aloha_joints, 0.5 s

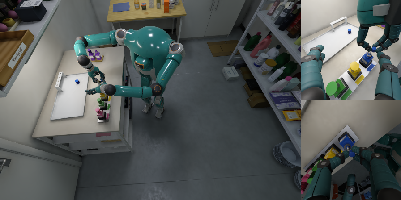R joints 75 76 -46 112 104 -100 -116, 399 -259 1006, -13 8 -99, -98 13 14, 6, tips 0 -12 145, 12 10 146, -12 12 147. L joints 85 16 -48 69 -76 59 -142, 483 -227 1044, -15 -85 -50, -97 23 -10, 126, tips 0 75 145, 12 -74 147, -12 -74 147. Torso joints 467. Base. Camera 853 464 1874, -45 -27 -85, -44 89 -5
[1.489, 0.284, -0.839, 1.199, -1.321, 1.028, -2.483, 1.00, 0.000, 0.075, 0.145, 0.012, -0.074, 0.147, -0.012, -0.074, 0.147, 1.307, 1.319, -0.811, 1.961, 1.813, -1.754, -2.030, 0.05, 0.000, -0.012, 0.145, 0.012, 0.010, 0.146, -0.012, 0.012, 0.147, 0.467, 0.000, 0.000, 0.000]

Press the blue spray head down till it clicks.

[1.487, 0.287, -0.839, 1.205, -1.321, 1.027, -2.480, 1.00, 0.000, 0.075, 0.145, 0.012, -0.074, 0.147, -0.012, -0.074, 0.147, 1.308, 1.313, -0.821, 1.969, 1.777, -1.752, -2.020, 0.00, 0.000, -0.010, 0.145, 0.012, 0.008, 0.146, -0.012, 0.010, 0.146, 0.467, 0.000, 0.000, 0.000]
